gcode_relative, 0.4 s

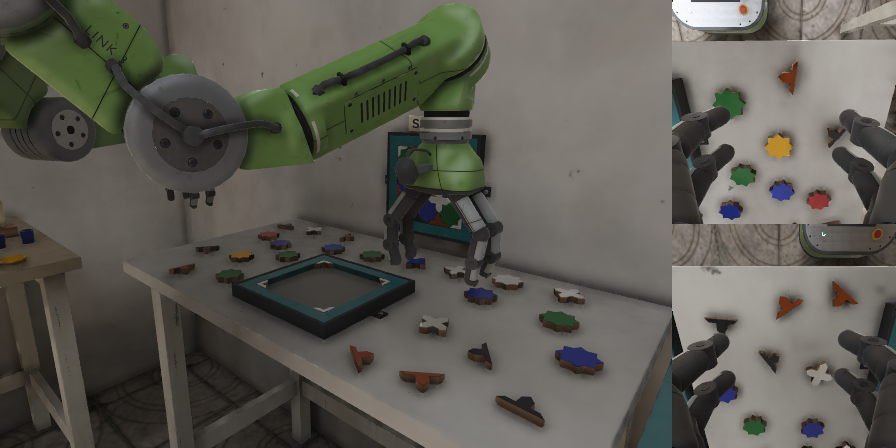R 399 -314 173, 0 0 -100, -3 100 0, 90, tips 18 -53 147, 18 53 147, -18 53 147, -18 -53 147. L 397 316 173, 0 0 -100, 3 100 0, 90, tips 18 53 147, 18 -52 147, -18 -52 147, -18 52 147. Base. Camera -76 -592 362, 70 67 -25, 69 -72 -1

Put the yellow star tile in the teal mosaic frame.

T1 G91 G1 X0.1 Y-9.9 Z-1.5 A0.0 B0.1 C-5.7 S79.5
T1 M100 (thumb) 0.0 6.8 -1.0
T1 M100 (index) 0.0 -6.9 -0.5
T1 M100 (middle) 0.0 -6.9 -0.5
T1 M100 (ring) 0.0 6.9 -0.5
T2 G91 G1 X15.1 Y-0.3 Z-3.4 A0.0 B0.0 C0.0 S75.9
T2 M100 (thumb) 0.0 -10.2 -3.2
T2 M100 (index) 0.0 7.1 -1.2
T2 M100 (middle) 0.0 7.1 -1.2
T2 M100 (ring) 0.0 -7.1 -1.2
